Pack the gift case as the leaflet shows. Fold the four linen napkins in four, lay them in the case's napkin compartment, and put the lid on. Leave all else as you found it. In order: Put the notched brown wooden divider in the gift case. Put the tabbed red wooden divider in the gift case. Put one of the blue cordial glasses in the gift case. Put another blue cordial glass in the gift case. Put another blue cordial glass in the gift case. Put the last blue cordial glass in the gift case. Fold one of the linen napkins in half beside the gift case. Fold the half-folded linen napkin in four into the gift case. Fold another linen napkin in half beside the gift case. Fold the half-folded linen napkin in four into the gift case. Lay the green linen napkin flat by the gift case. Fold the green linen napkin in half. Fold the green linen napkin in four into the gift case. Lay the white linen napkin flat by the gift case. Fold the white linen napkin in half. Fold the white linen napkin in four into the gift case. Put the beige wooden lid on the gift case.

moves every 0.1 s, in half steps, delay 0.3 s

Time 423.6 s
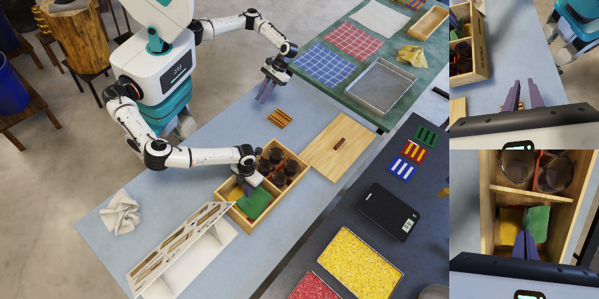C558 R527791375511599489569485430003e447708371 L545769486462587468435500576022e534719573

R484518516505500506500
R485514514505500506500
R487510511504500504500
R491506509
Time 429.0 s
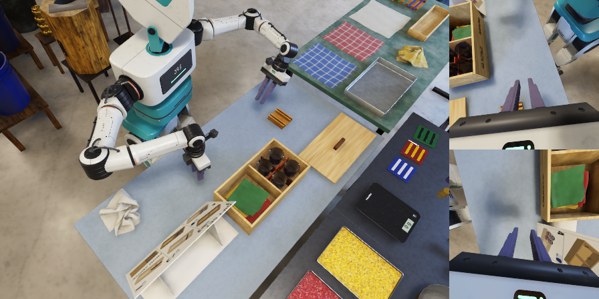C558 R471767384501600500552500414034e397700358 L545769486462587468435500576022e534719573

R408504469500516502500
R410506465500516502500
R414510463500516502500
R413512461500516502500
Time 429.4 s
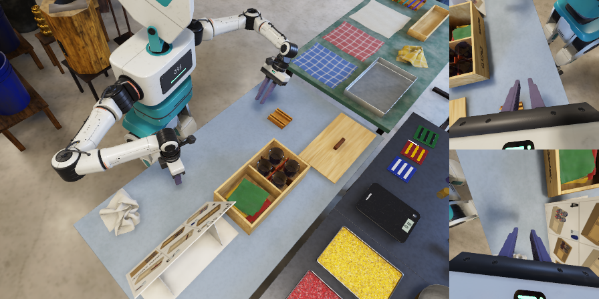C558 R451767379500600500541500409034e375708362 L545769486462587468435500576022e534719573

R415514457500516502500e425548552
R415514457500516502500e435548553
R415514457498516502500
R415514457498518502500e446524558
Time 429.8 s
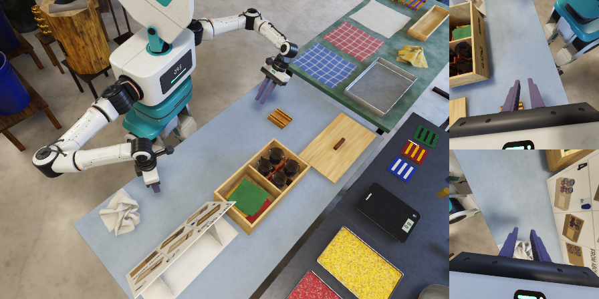C558 R432769370501600501530501405034e356718372 L545769486462587468435500576022e534719573

R417514456500518502500e448500558
R415514455500516502500e450478557
R415514457498516502500e455470555
R423512460498514502500e468480543
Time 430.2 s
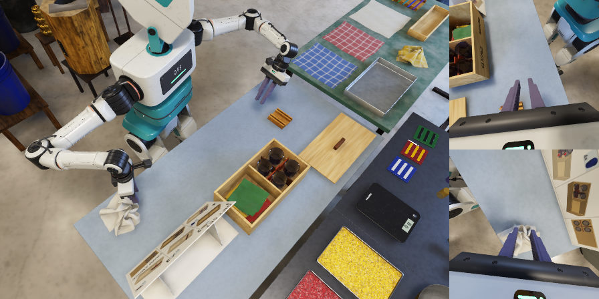C558 R413772361500600501517501401034e343724385 L545769486462587468435500576022e534719573

R436510464498512500500
R453508473498510500500
R466506483
R483502492500502502500
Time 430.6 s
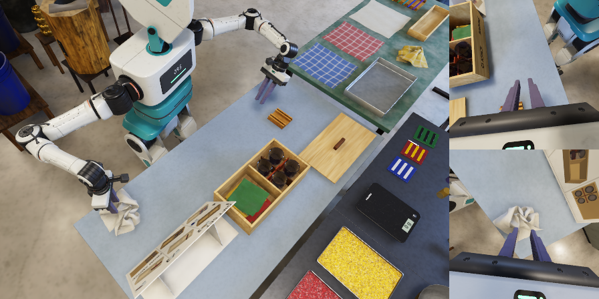C558 R396775351500600501506501400034e335720395 L545769486462587468435500576022e534719573

hold
hold
hold
hold
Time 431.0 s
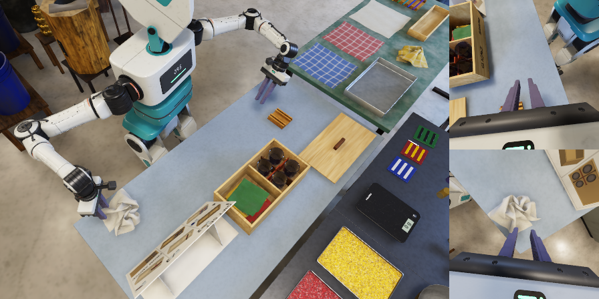C558 R390776348500600501502501400034e334720397 L545769486462587468435500576022e534719573

hold
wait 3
R500506498
R497512494500502500500
R497518492
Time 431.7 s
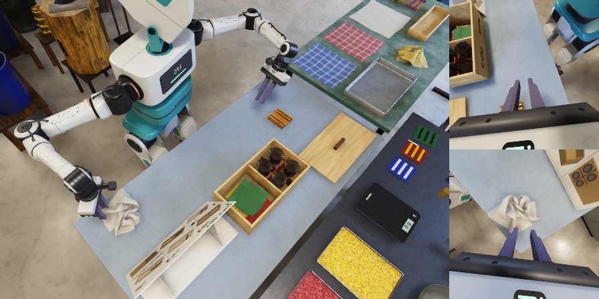C558 R390776348499600501502501400034e334720397 L545769486462587468435500576022e534719573

R497522492500502498500
R497528490
R497530488498502500500e500506500
R497530488498502500500e502506498
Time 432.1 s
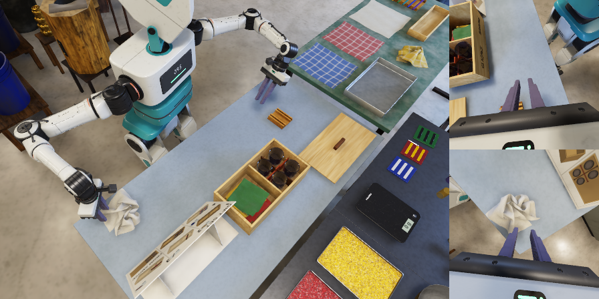C558 R389780347500600501501501400034e334719397 L545769486462587468435500576022e534719573

R499528488e502504498
R497528488500502500500e504504496
R497530488
R497532490500502498500
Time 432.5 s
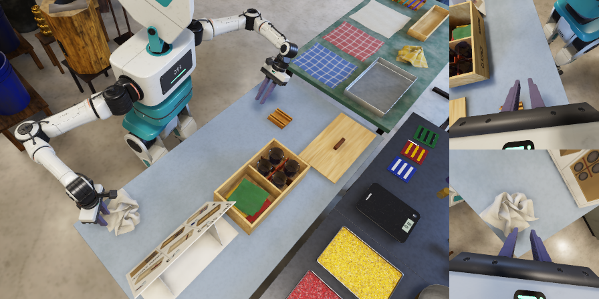C558 R389786344500600500500500400034e334720396 L545769486462587468435500576022e534719573

R497530492
R497530494500502500500
R499530494
R500532496
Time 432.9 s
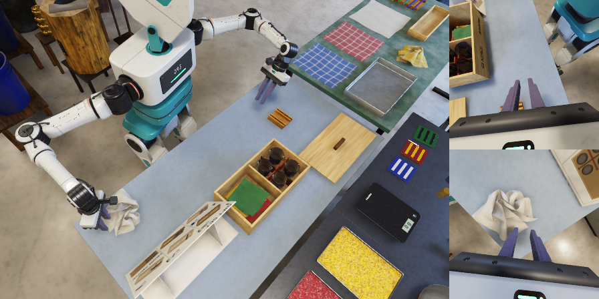C558 R388793342501600500498500400034e335721395 L545769486462587468435500576022e534719573

R500530498
R500528500
R500524500e500506500
R500518500e498506502
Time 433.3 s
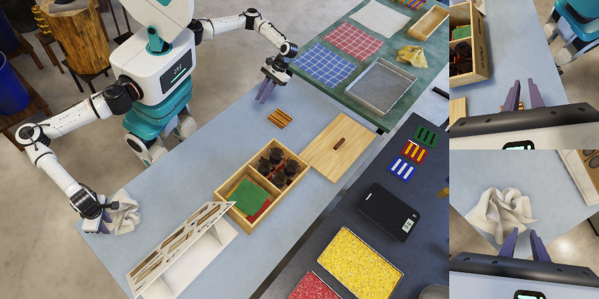C558 R388800341500600501498501400034e336720394 L545769486462587468435500576022e534719573

R500512500e500504500
R500506500
hold
hold
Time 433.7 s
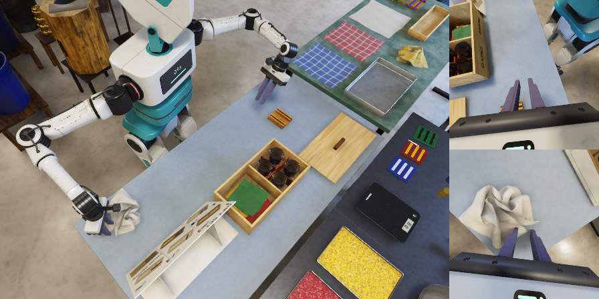C558 R388804341500600500498500400034e336721394 L545769486462587468435500576022e534719573

R500500500
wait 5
R500502500
R500504500
R500506500
R500506500
R500504500
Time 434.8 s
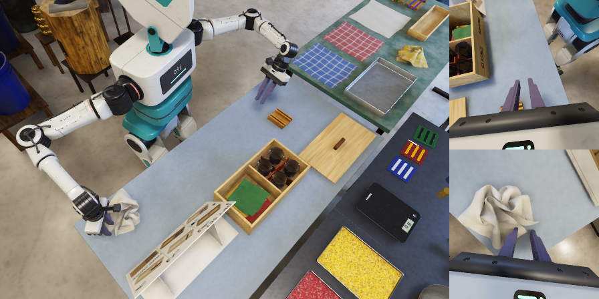C558 R388805341500600500498500400034e336721393 L545769486462587468435500576022e534719573

R500504500
hold
hold
R500502500
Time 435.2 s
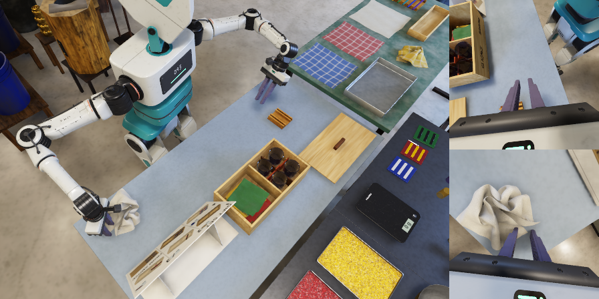C558 R388806341500600500498500400034e336721393 L545769486462587468435500576022e534719573

hold
R500502500
R500502500
hold
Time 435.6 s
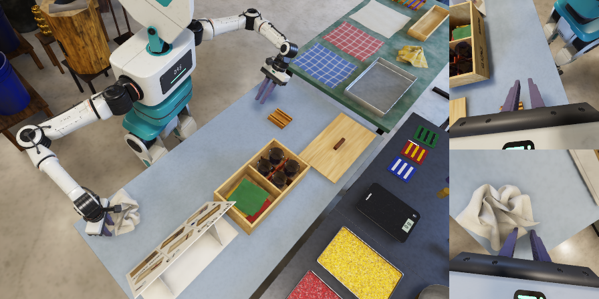C558 R388806341500600500498500400034e336721393 L545769486462587468435500576022e534719573

hold
R500500500500500500491
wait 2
R500502500498500500497
hold
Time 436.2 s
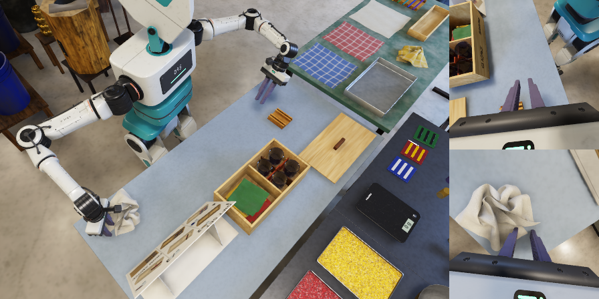C558 R388806341500600500498500400034e336721393 L545769486462587468435500576022e534719573

hold
R500504500 L500500500
hold
R500506500
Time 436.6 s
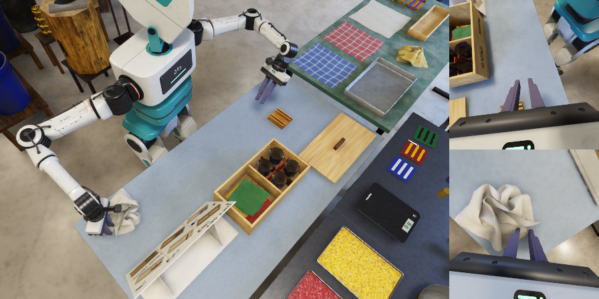C558 R388806341500600499498499400023e336721393 L545769486462587468435500576022e534719573

hold
hold
R500506500502500500491
R500504500
hold
R500504500498500500497
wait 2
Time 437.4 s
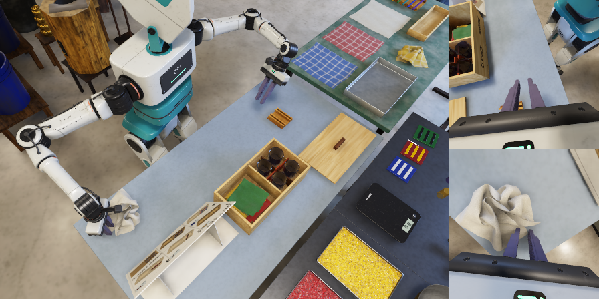C558 R388806341500600500498501400014e337721393 L545769486462587468435500576022e534719573

R500506500
hold
hold
hold
R500506500500500500495
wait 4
R498506498500500500497
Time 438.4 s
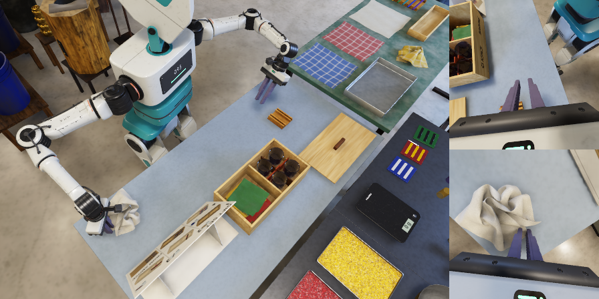C558 R388806341500600500498500400011e336721393 L545769486462587468435500576022e534719573

hold
hold
R498504500
hold
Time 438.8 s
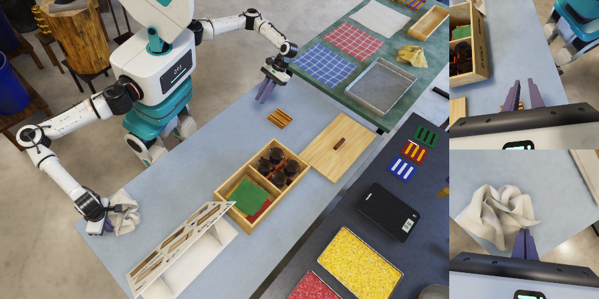C558 R388806341500600500498500400002e336721393 L545769486462587468435500576022e534719573

R500506500
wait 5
R500494500
R500486500
R500476502
R498466504
R500460502
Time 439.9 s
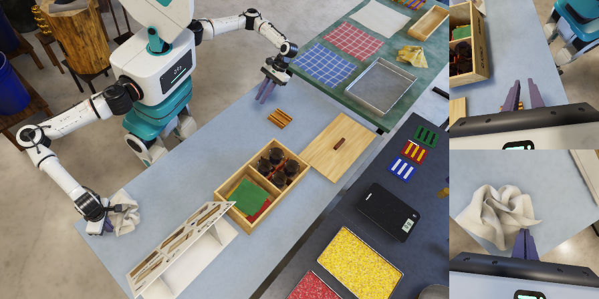C558 R388805341500600500498500400001e336720393 L545769486462587468435500576022e534719573

R500456502502500500500e497504506
R502454504
R502454504
R502456504
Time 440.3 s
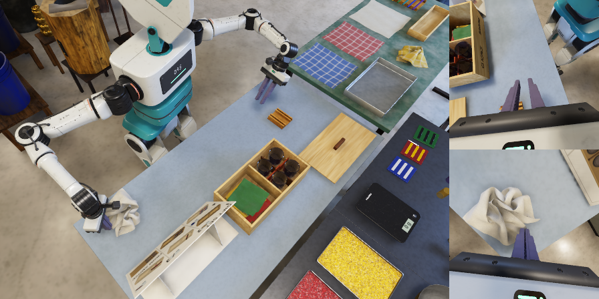C558 R388798342500600500498500400001e335720395 L545769486462587468435500576022e534719573

R505456506500498500500
R505456506
R505456506500496500500e502504498
R505456508
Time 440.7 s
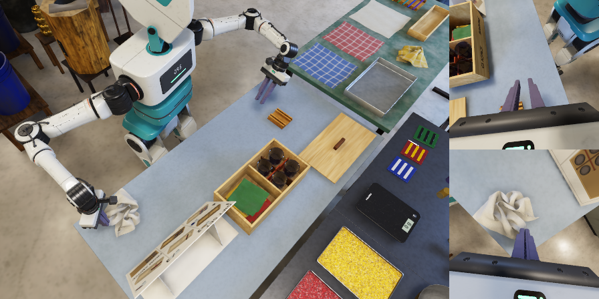C558 R388788343500600500498500400001e335719396 L545769486462587468435500576022e534719573

R507456507500498500500
R507456507502498500500
R507456507502496500500e501476494
R507456507500496500500e500466496
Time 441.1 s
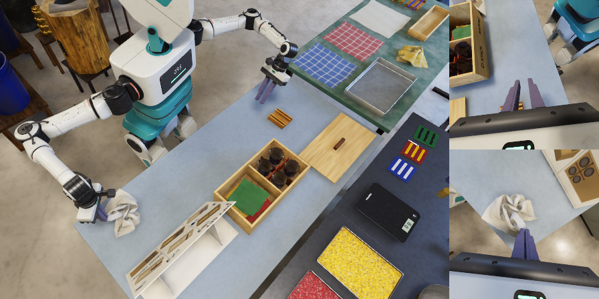C558 R389778344501600500500500400001e335719395 L545769486462587468435500576022e534719573

R507456509e500470496
R507456509500498500500e502472496 Le500496502
R505456508500496500500e506468495
R507456507e506470495
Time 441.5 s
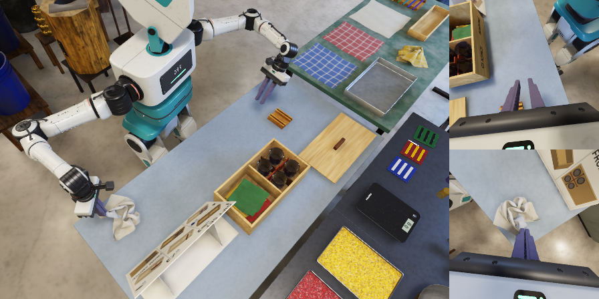C558 R391768346501600500502500400001e335714395 L545769486462587468435500576022e534719573

R507456507500498500500e504470498
R505462508502496500500e504474498
R505468508e504472500
R504476504500498500500e504478500
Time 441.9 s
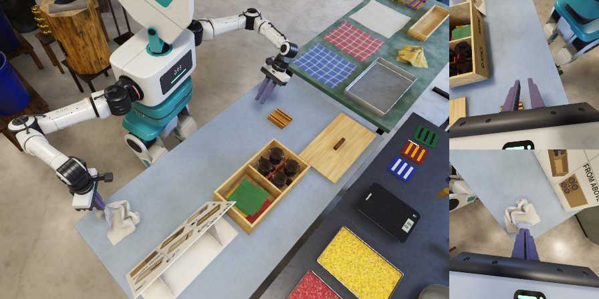C558 R392758348501600500504500400001e336707394 L545769486462587468435500576022e534719573

R502482502e502488500
R502490502e502492500
hold
hold
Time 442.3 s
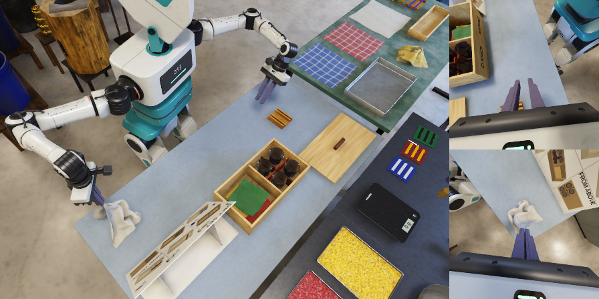C558 R393752349500600500506500400001e336703394 L545769486462587468435500576022e534719573

hold
hold
hold
hold
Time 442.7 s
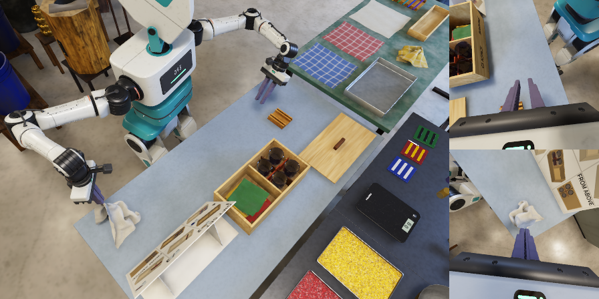C558 R394751349501600500506500400001e336702394 L545769486462587468435500576022e534719573

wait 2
R511502507500498500500e502488500 L500500500498502502522
R526504515500496500500e506478497 L498500498496502504500
R539504524500494500500 L498498498495500507500
R547506529500492500500 L500498498493500507500
R556508534500490500500 L500498496493500507500
